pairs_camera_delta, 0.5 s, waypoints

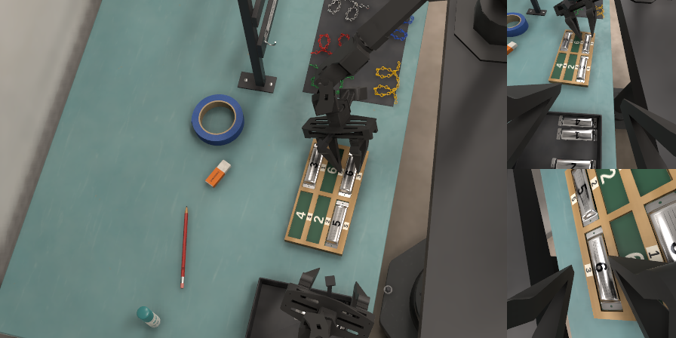R 196 -5 1526, 29 82 49, -82 -5 57, 39. L 143 196 1300, 23 -38 89, 94 34 -10, 66. Camera 2296, -10 -36 -93

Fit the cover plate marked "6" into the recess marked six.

R: position x=+3 y=+2 z=+9 grip=-1 | L: position x=+0 y=+0 z=+0 rotation rx=-0.1 ry=-0.1 rz=+0.0
